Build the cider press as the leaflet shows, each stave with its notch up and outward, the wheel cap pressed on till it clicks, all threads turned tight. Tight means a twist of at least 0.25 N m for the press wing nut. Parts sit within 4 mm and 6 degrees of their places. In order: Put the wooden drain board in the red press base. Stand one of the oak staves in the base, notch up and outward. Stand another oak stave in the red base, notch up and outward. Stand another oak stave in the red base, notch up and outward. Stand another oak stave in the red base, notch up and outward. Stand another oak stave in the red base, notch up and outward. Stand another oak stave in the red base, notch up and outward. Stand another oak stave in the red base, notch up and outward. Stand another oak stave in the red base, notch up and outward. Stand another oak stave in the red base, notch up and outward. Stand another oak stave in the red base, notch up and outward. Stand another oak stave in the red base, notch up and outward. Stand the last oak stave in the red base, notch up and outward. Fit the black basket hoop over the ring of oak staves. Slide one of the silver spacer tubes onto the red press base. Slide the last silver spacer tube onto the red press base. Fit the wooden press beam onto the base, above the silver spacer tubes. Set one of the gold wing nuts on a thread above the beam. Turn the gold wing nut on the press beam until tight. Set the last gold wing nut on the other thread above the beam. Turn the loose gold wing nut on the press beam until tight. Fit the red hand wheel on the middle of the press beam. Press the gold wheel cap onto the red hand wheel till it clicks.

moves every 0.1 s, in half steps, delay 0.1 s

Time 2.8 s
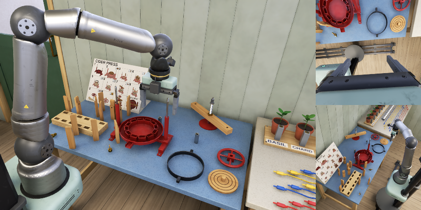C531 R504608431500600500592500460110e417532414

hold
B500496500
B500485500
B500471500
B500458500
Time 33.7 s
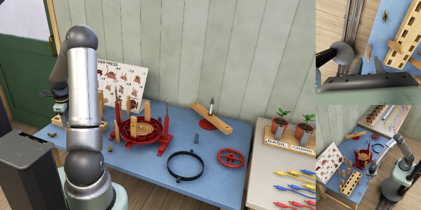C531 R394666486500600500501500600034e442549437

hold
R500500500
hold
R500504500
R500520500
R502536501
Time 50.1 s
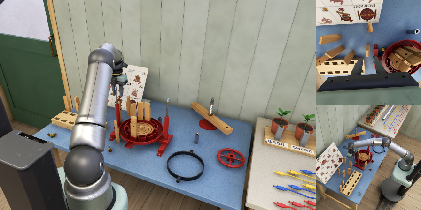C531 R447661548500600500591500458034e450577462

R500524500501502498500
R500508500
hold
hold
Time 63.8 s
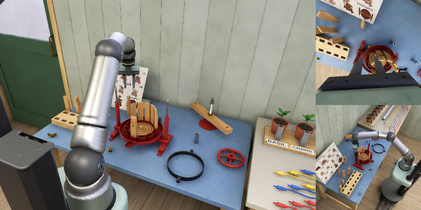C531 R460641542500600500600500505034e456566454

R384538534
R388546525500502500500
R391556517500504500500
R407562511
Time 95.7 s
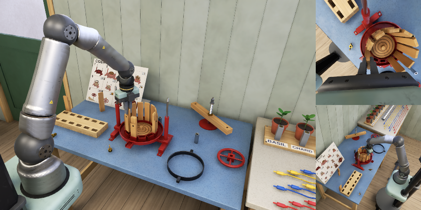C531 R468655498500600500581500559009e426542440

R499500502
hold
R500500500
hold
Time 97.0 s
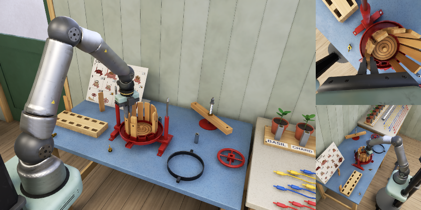C531 R467663498500600500581500559009e428544443

R500506500
hold
hold
R500500500500500500513
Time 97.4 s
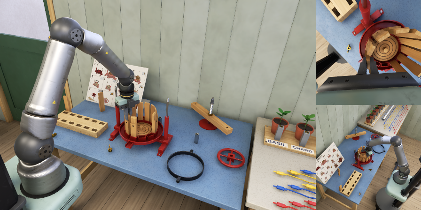C531 R467664498500600500581500559009e429544444

hold
hold
hold
R500496500
R500476500
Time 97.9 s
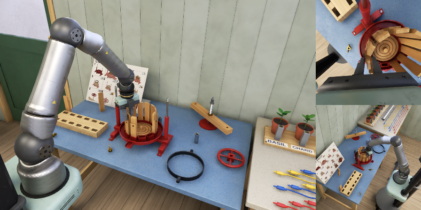C531 R467664498500600500581500559022e429544443

R495450502500498500512
R471426507500496500500
R446412516500494500500
R419420527500492500500
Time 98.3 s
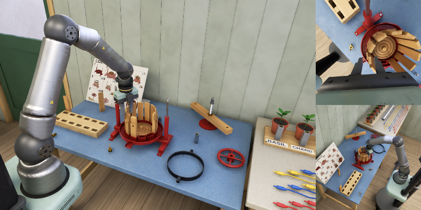C531 R461648500500600500579500561034e422539436

R403440535500490500500
R394458540498488499500
R390470545500488500500
R390482551499488502500
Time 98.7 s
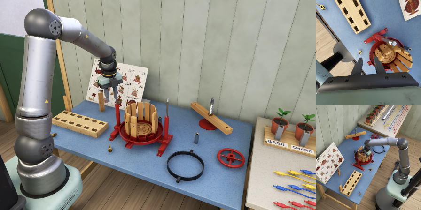C531 R441638507501600500574499567034e413536433

R390488556499486502500
R392496561500486500500
R394500562500488500500
R396508567500488500500
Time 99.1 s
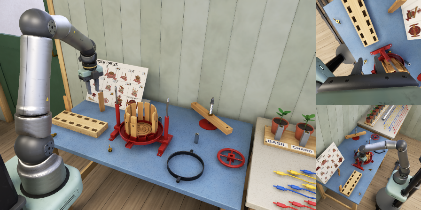C531 R416636520501600500567500574034e409539440

R399512571502486501500
R402518574501486503500
R406522575499486502500
R410528580500488500500e462552575
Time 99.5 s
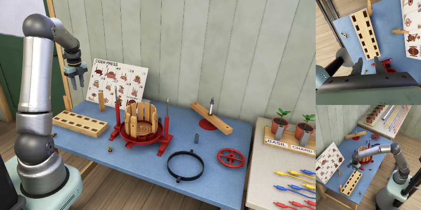C531 R391640538500600499558501582034e403547455

R411532582502488501500
R416542582502488501500
R425550581502488501500
R436560575502490501500
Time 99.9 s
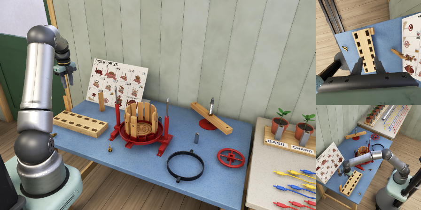C531 R375647553500600499551501586034e394563472

R447570565502492501500
R468570541502494501500
R486560518
R497536507
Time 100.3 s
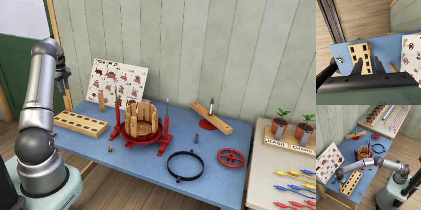C531 R364662564500600499546501589034e389578482

R500518504
R502508501
hold
hold
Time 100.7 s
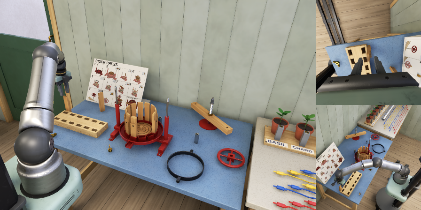C531 R364666565500600500546500589034e389579483

hold
R501518498
R503538499
R503544499
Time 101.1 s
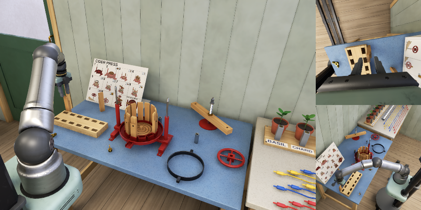C531 R365670565500600500546500589034e389580483

R502538501
R500528500
R500514500500500500466
R500504500
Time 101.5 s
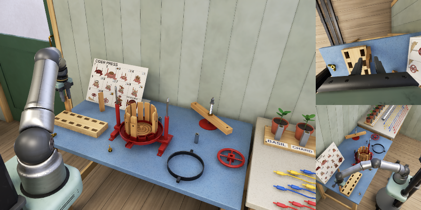C531 R365676565500600500546500589029e389583485

hold
hold
R500496500
R500476500
R500448500
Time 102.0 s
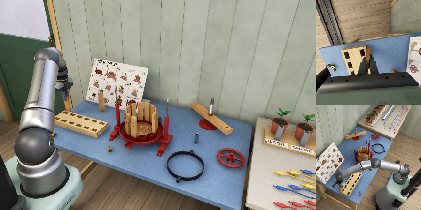C531 R365674565500600500546500589009e389582484

R501416498
R505392493498504499500
R518382484498510499500
R532386470500516500500
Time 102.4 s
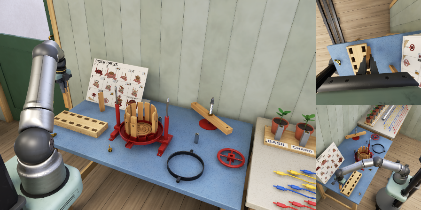C531 R366652563500600500549500587009e390572479

R546396457500524500500
R557404448500528500500
R565416443498534499500
R574424438498538499500
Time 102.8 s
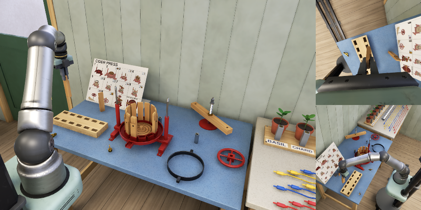C531 R379631552500600501567500574009e396555465

R580434434498540499500
R587442432498542499500
R591450432500544500500
R593456433500546500500
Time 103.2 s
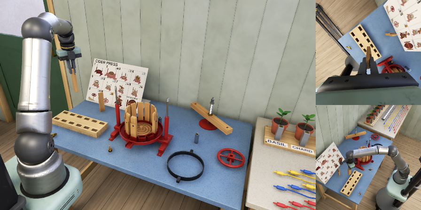C531 R398618538500600501587500549009e402543448

R598460432498546499500
R601468436498546499500
R604474437500548500500
R606480438500548500500
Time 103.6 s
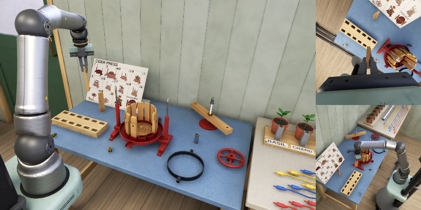C531 R417611525500600501598500520009e407536435

R607486441498548499500
R608492443498548499500
R611500447500548500500
R612506449500548500500
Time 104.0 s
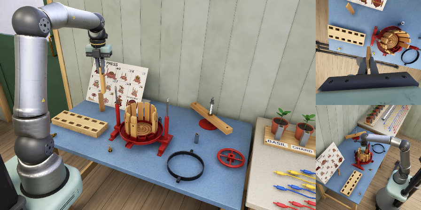C531 R442608512500600500598500482009e411534428

R611514453500548500500
R612524456500546500500
R610534459498546499500
R609544463498544499500
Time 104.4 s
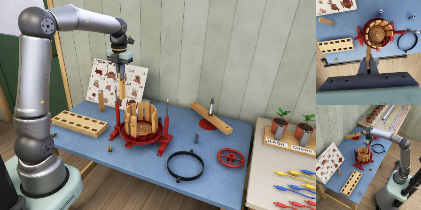C531 R467612502500600500585500448009e417536431

R602560469501540498500e533520535
R592574471501536498500
R571590480501530498500
R554604486500522500500
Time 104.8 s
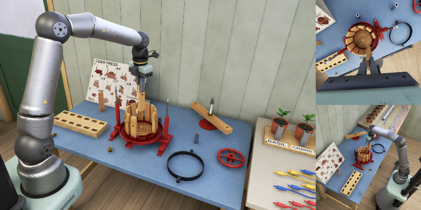C531 R488627496500600500566500425009e425541439

R532606492500512500500
R512600496
R501580498
R500556500
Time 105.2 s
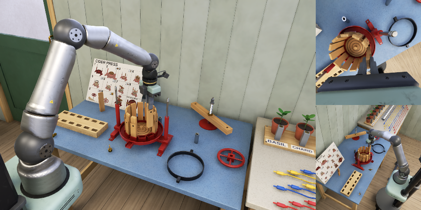C531 R494651494500600500560500420009e432547447

R499530502
R499512502
hold
hold
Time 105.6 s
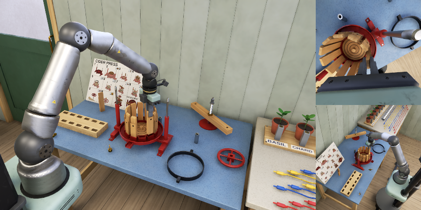C531 R494656494500600500560500420009e433549448

R498500499
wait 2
R501504498500502500500
R499508497
R499512497
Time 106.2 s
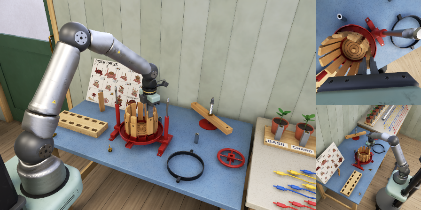C531 R494656494500600500559500419009e433549448

R498514499
R500516500
R500518500
R500524500
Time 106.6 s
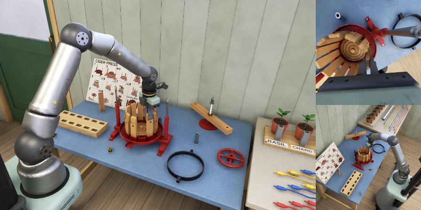C531 R494661494500600500559500419009e434550450

R500526500
R500518500
hold
hold
